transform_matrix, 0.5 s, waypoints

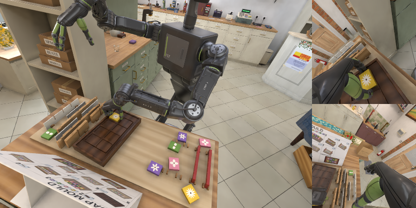R 579 -107 420, 0 0 -100, 100 0 0, 96, tips 15 -12 123, 21 106 124, 4 106 125, -13 107 122, -28 104 102. L 494 -14 59, -5 6 -100, -35 93 7, 60, tips 15 -9 125, 24 -84 125, 7 -84 126, -10 -40 61, -21 -39 56. Base. Camera 763 527 647, -56 -53 -64, -74 67 10
right matrix: 0.000 1.000 -0.003 0.579 1.000 0.000 0.000 -0.107 0.000 -0.003 -1.000 0.420; gripper: 0.096; thumb: 0.015 -0.012 0.123; index: 0.021 0.106 0.124; middle: 0.004 0.106 0.125; ring: -0.013 0.107 0.122; little: -0.028 0.104 0.102
left matrix: -0.936 -0.347 -0.055 0.494 -0.350 0.935 0.059 -0.014 0.031 0.075 -0.997 0.059; gripper: 0.060; thumb: 0.015 -0.009 0.125; index: 0.024 -0.084 0.125; middle: 0.007 -0.084 0.126; ring: -0.010 -0.040 0.061; little: -0.021 -0.039 0.056
base: 0.000 0.000 0.000

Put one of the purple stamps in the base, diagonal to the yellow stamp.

right matrix: 0.000 1.000 -0.005 0.579 1.000 0.000 -0.002 -0.106 -0.002 -0.005 -1.000 0.420
left matrix: -0.936 -0.347 -0.064 0.493 -0.350 0.935 0.055 -0.013 0.040 0.074 -0.996 0.068; ring: -0.010 -0.039 0.066; little: -0.021 -0.039 0.059
base: 0.000 0.001 0.000
